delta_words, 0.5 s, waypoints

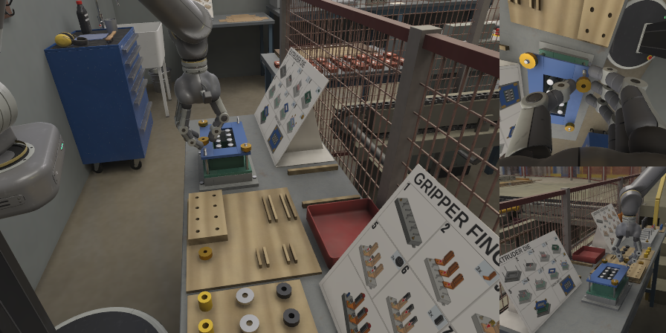R -140 408 825, 0 100 0, -95 0 -33, 25, tips 0 -24 176, 30 18 177, 0 25 179, -30 17 177. Base. Camera 1427, -2 53 85, 100 4 0

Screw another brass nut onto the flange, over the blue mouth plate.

R right 2 down 1 near 7 tipnear 1 tipleft 1 close 15t500507498i500500500m500489497r500500500 B500500500
